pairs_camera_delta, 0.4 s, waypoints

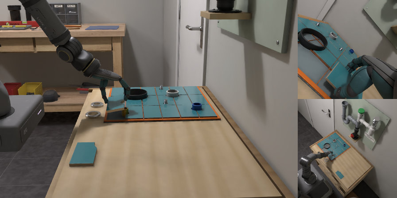R -108 -2 1092, 18 93 32, 98 -19 -2, 51, tips 13 6 105, 18 69 105, 4 70 105. Base. Camera 406, 0 -95 -31

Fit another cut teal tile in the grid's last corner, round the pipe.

position x=+1 y=+24 z=+9 rotation rx=-0.7 ry=+0.6 rz=+0.1 grip=-15 thumb thumb_x=+1 thumb_y=+17 thumb_z=-2 index index_x=+0 index_y=-11 index_z=-1 middle middle_x=+0 middle_y=-7 middle_z=-1 | base forward=+0 left=+0 turn_left=+0.0
